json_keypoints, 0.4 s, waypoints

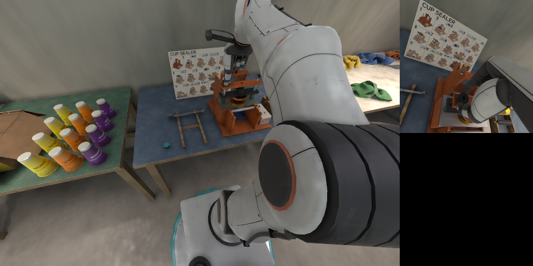R 561 -140 266, 3 1 -100, 93 -36 2, 12, tips 22 44 176, 22 90 178, 10 64 89, -15 61 80, -31 60 73. Base. Head -15 50. Camera 15 136 587, 62 -17 -77, -26 -97 0
{"arm": {"points": [557.8, -141.3, 385.7, 546.3, -133.7, 265.4, 576.3, -145.4, 266.1], "thumb": [21.7, 43.5, 176.4], "index": [22.0, 89.6, 178.3], "middle": [9.6, 64.4, 88.9], "ring": [-14.7, 60.8, 79.9], "little": [-31.3, 59.6, 72.6]}, "base": [0.0, 0.0, 0.000], "head": [-0.261, 0.874]}

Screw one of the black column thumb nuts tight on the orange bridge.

{"arm": {"points": [544.5, -147.0, 384.9, 538.3, -142.1, 264.7, 557.0, -149.3, 265.1], "thumb": [22.3, 45.0, 175.9], "index": [22.0, 88.2, 177.8], "middle": [9.5, 64.5, 88.9], "ring": [-14.8, 60.4, 80.3], "little": [-30.5, 59.0, 73.1]}, "base": [0.1, 0.2, 0.000], "head": [-0.259, 0.873]}
